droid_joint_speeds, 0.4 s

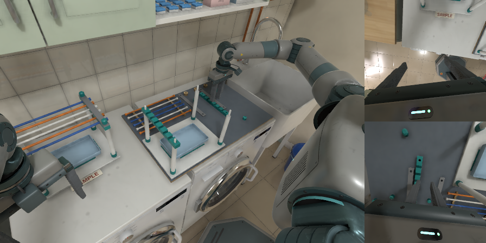R joints 83 66 -87 111 -94 88 -118, 539 -400 96, 0 1 -100, 29 96 1, 35. L joints 115 67 -102 107 -78 98 -140, 532 434 264, 0 0 -100, 0 -100 0, 128. Torso joints 729. Base. Camera 232 421 736, 37 -61 -70, -81 -58 7

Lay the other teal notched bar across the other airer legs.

[-0.07, 0.03, -0.06, -0.10, -0.05, -0.12, -0.12, 0.73, 0.00, 0.00, 0.00, 0.00, 0.00, 0.00, 0.00, 0.00, -0.001, 0.000, 0.000, 0.000]
